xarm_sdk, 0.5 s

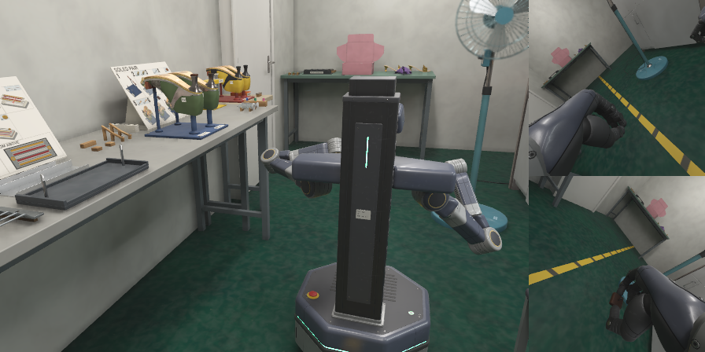R 452 -254 531, 29 -2 -96, 89 38 26, 10, tips 18 30 106, 18 64 108, 6 45 63, -10 43 56, -22 42 51. L 395 95 609, 29 -10 -95, -91 27 -31, 0, tips 15 -41 123, 24 -50 125, 6 -49 125, -10 -41 60, -22 -40 55. Base. Camera -1382 -100 1203, 89 32 -32, 33 -94 -3
right.set_servo_cartesian([452.3, -254.5, 531.0, 164.9, 7.4, 111.3])
right.set_gripper_position(86)
right.move_thumb(17.6, 29.5, 106.4)
right.move_index(18.0, 63.6, 107.9)
right.move_middle(6.3, 44.8, 63.0)
right.move_ring(-9.7, 42.7, 55.7)
right.move_little(-22.1, 42.3, 50.9)
left.set_servo_cartesian([395.3, 95.5, 608.9, -162.0, -0.7, -106.7])
left.set_gripper_position(0)
left.move_thumb(15.1, -41.3, 123.5)
left.move_index(23.7, -50.1, 125.0)
left.move_middle(6.2, -49.4, 124.8)
left.move_ring(-10.0, -41.5, 60.5)
left.move_little(-21.6, -40.2, 54.6)
base.move(0.0, 0.0, 0.0)

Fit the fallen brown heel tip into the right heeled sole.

right.set_servo_cartesian([439.5, -266.9, 621.3, 162.6, 9.5, 118.7])
right.set_gripper_position(0)
right.move_thumb(18.2, 33.5, 105.0)
right.move_index(18.7, 57.8, 106.0)
right.move_ring(-9.9, 42.2, 56.3)
right.move_little(-21.7, 41.8, 51.2)
left.set_servo_cartesian([395.3, 95.6, 609.1, -162.0, -0.7, -106.7])
left.move_thumb(15.1, -44.1, 122.6)
left.move_index(23.0, -47.8, 124.7)
left.move_middle(6.2, -48.3, 123.7)
left.move_ring(-10.1, -41.7, 60.4)
left.move_little(-21.3, -40.3, 54.7)
base.move(-0.1, 0.0, 0.0)
